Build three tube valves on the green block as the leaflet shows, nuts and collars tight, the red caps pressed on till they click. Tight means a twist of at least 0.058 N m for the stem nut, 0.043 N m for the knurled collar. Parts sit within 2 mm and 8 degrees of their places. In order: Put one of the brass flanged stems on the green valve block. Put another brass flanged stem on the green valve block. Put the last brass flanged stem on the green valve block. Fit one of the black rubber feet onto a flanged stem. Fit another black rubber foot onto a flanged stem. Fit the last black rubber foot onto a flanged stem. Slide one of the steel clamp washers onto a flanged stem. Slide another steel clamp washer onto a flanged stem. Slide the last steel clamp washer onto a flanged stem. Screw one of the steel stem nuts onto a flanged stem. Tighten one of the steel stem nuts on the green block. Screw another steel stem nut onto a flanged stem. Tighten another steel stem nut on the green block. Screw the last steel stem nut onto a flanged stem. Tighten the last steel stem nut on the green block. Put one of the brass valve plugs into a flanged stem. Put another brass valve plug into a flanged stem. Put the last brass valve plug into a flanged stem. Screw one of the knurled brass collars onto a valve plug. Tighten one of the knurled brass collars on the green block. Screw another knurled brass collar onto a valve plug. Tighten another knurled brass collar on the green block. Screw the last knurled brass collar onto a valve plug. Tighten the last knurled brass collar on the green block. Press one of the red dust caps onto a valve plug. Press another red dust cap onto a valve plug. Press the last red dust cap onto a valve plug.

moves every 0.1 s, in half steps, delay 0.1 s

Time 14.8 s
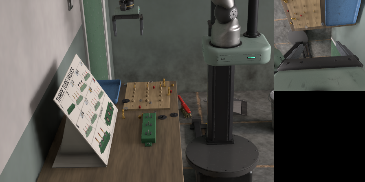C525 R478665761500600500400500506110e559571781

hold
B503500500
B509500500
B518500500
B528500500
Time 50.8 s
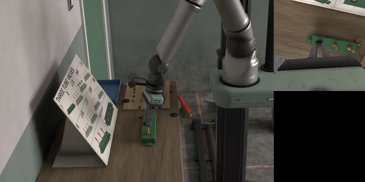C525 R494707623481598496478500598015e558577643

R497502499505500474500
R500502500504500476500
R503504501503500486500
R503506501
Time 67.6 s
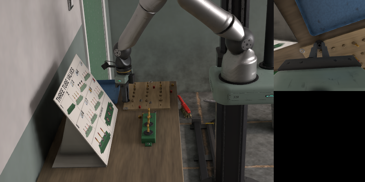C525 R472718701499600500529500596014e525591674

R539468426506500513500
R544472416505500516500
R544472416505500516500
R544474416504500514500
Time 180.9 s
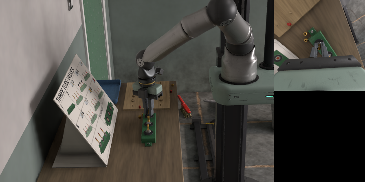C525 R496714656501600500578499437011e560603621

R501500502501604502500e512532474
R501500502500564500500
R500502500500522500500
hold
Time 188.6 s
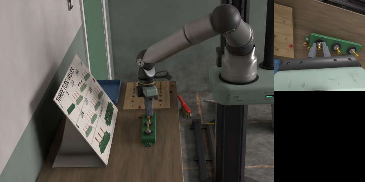C525 R496714656500600500526500404019e563609616

R501502502500400500500e489474521
R501500502500388500500
R500500500500388500500
R500500500500388500500
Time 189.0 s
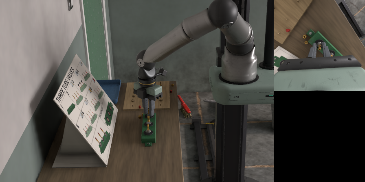C525 R496715656500600500580500440019e561603620

R500500500500386500500e489470531
R500500500500386500500
R500500500502388499500
R500498500502388499500
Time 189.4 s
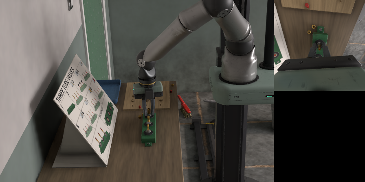C525 R496715656500600500597500523019e558596627

R500498500500388500500
R500500500500388500500
R500500500500388500500e484478538
R500500500499388498500
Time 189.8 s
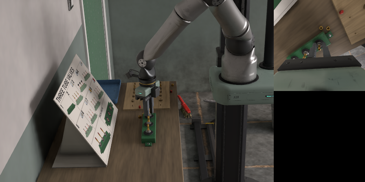C525 R496715656500600500545500589019e554589637

R500500500500388500500
R500500500500388500500
R500500500500388500500
R498500501500388500500
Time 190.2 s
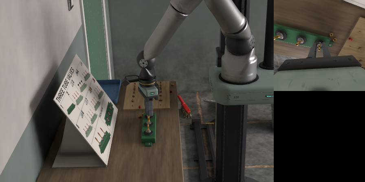C525 R496715656500600500461500592019e551584646

R500500500500388500500e488488533
R502500499500386500500
R500500500500388500500
R498498501500388500500
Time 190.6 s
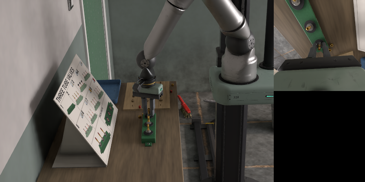C525 R496715656500600500404500529019e547581655

R500500500500388500500
R500500500500388500500
R500500500500406500481
R500500500500450500500
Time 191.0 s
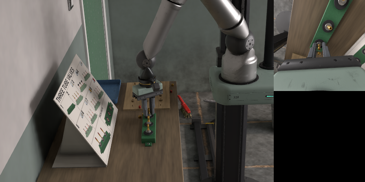C525 R496715656500600500416500445019e544579664

hold
hold
hold
hold
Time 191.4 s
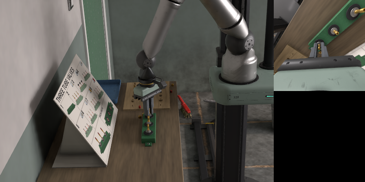C525 R496715656500600500431500428011e543579666

R500500500500548500504
R502500499500594500500e514504463
R502500499500606500500
R499500498500608500500
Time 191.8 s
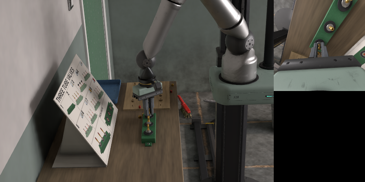C525 R496715656500600500410500457011e544579662

R499500498500608500500
R499500498500608500500
R499500498500608500500
R499500498500608500500e517516456
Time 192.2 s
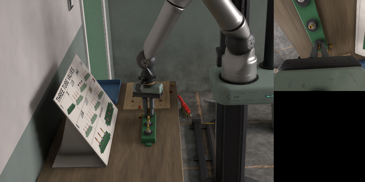C525 R496715656500600500408500539011e547581654

R499502498501608502500
R497502499501608502500
R497500499500608500500
R497500499500608500500
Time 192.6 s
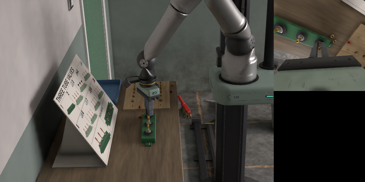C525 R497715656500600500467500594011e551585645

R497500499501608502500
R498502501499608503500e517526456
R498502501499608503500
R498502501500608500500
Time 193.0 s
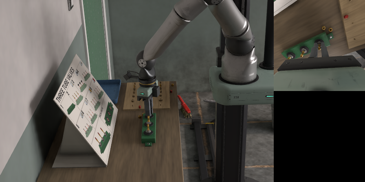C525 R497715656500600500548500588011e555590636

R498502501500608500500
R498502501500608500500
R498502501500610500500e515536460
R498502501501610502500
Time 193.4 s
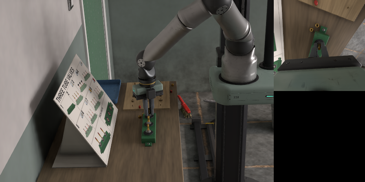C525 R496715656500600500597500523011e558596628

R498502501503608501500
R500502500500610500500
R500502500500610500504
R501502502500602500500e509534473
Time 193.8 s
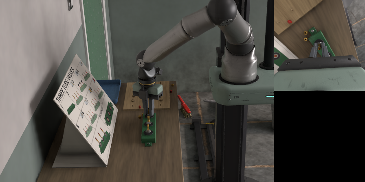C525 R496715656500600500582500443013e561603620

R501502502500562500500
R500500500500520500504
hold
hold
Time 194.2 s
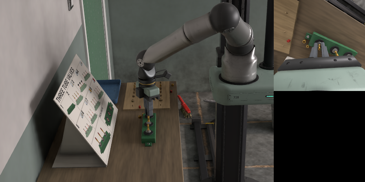C525 R496715656500600500545500411011e562608617

hold
hold
R500500500500546500500
R500500500500586500500
R500502500500562500500
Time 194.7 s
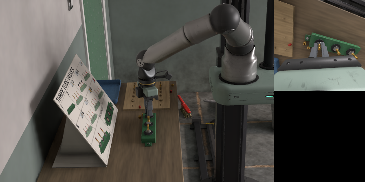C525 R496715656500600500523500403012e562609616

R500502500500520500504
hold
hold
hold
hold
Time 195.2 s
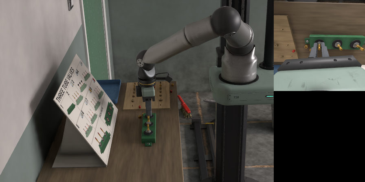C525 R496715656500600500506500400013e563611615

R500500500500502500510
R500500500500502500507
hold
hold
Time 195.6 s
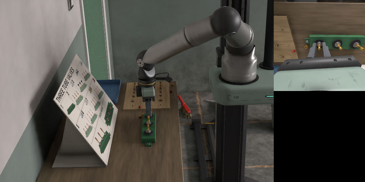C525 R496715656500600500505500400020e563611615

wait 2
R500484500
R500454500e521480503
R501438516500484500500e517466513
R503440546500460500500
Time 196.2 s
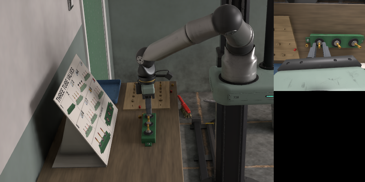C525 R496710656500600500505500400020e565608615

R500460575500438500496
R501490592502422499500
R501508600502414499500
R501512603500410500500
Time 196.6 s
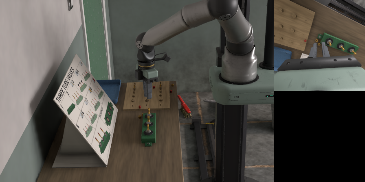C525 R496702671500600500547500412016e560597625

R501512603500408500500e436468578
R501512603500410500500e439476580
R501512603502410499500
R501512603500410500500
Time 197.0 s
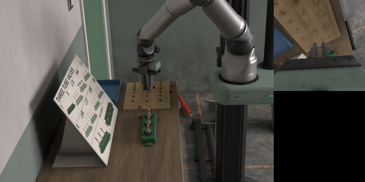C525 R496705694500600500593500462016e546590643

R500512602500410500500
R501510603500410500500
R502510593500418500500
R501508577501432502500
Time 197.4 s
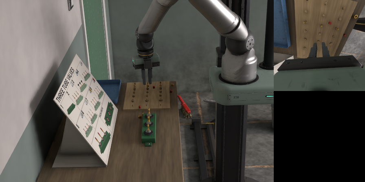C525 R496707717500600500595500530016e535586664

R500506549503456501500
R501502521502482499500
hold
R500500500500500500500
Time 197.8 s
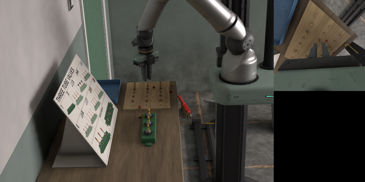C525 R497708728500600500579500561016e531585675

hold
hold
R500524500
R500544500
R500538500
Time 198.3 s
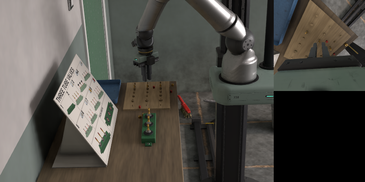C525 R497711728500600500579500561016e530586676

R500522500
hold
R500502500
R500500500500500500484
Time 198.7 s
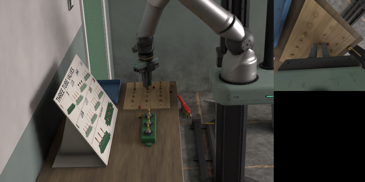C525 R496716728500600500579500561016e526589677

hold
hold
hold
hold
hold
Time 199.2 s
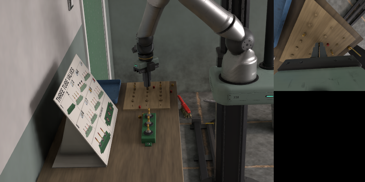C525 R496716728500600500579500561003e526589677

R500470500e516486488
R500442493e536472478
R501438464500494500500e549464465
R497450436500488500500e555468456
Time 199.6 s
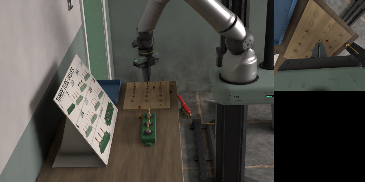C525 R497708727500600500579500562003e530586675

R496472415500486500500
R499490404500484500500
R499496400500482500500
R499498400499484498500
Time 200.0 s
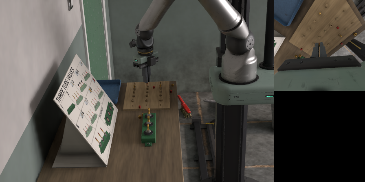C525 R496703707499600500571500571003e542580665

R499498400499484498500
R497498401500482500500
R499496400500482500500
R499496400500484500500e533504458
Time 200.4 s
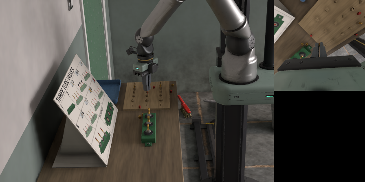C525 R496702685500600501561500579003e550579656

R498498398498484501500e531506459
R496498399498484501500
R498496402500484500500
R499496400500482500500
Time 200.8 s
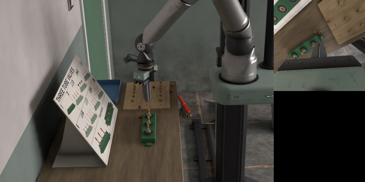C525 R495701662500600500550500586003e558580647

R499498400500482500500
R497498401499484498500
R497498401497484499500
R498496402498484501500
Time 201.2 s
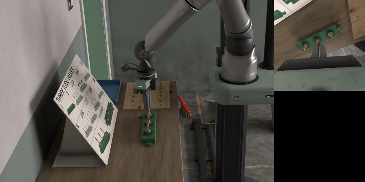C525 R495701640500600500539499592003e563582639

R499498418500486500500
R500498439500490500500e510518475
R499498468498494501500
hold
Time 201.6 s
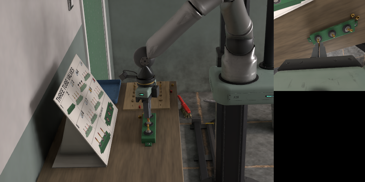C525 R495700624500600501530499595003e566586633

hold
R500502500
hold
R500500500
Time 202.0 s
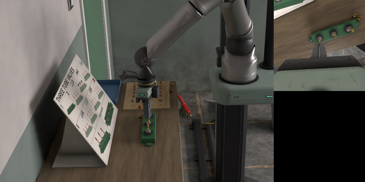C525 R495700623500600500529500596003e566586633

R500500500
R500508500501500502500
R500518500502500503500
R500518500
R500514500
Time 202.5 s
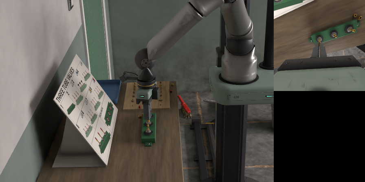C525 R495702623498600500530500596003e566587632

hold
R500502500
hold
hold
R500508500
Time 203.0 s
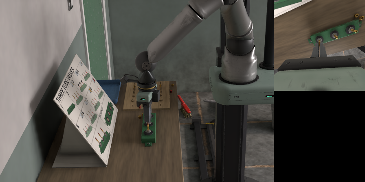C525 R495704623498600501529500596003e566588631

R500514500
R500514500
R500508500
R500504500
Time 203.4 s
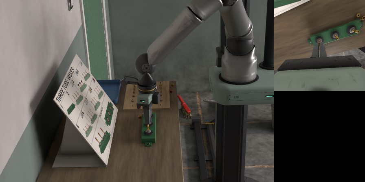C525 R495706623498600501529500596003e565589631

R500502500500500500512
hold
hold
hold
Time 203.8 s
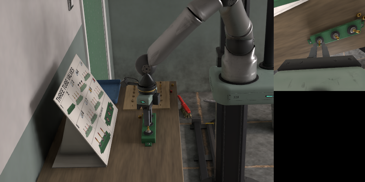C525 R495707623498600501529500596015e564589631

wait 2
R501470509
R503444524
R511460559500498500500
R516490589
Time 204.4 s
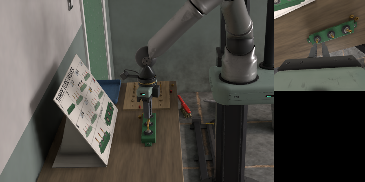C525 R495699627498600500529500596015e567586634

R517504603500498500500
R517508607500498500500
R517512607e482480542
R516512605501498497500e478484540
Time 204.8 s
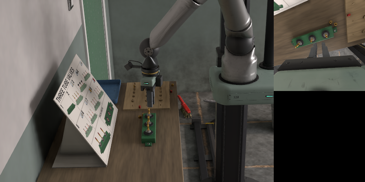C525 R499701651498600500528500596015e565578645

R516510605501496497500e475486544
R517510607
R519510606500498500500
R518510604500496500500
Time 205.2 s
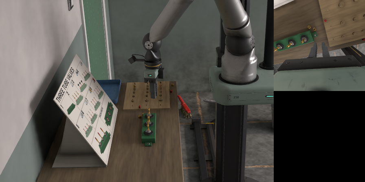C525 R503703674499600500526500597015e559575655

R517512607
R516512605502498499500
R516510605
R517510607502498499500
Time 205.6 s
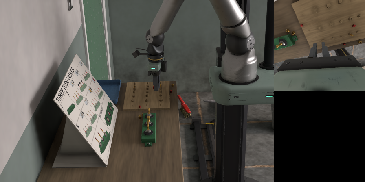C525 R507706698499600500523500597015e552573667

R519512606
R517512603500498500500
R515508588500498500500e469510545
R511506566500498500500
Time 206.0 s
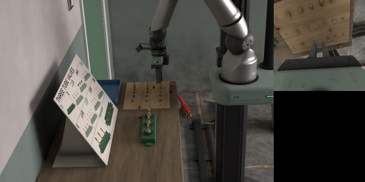C525 R510708721500600500522500598015e544574681

R505504535502498499500
hold
R500500500
hold
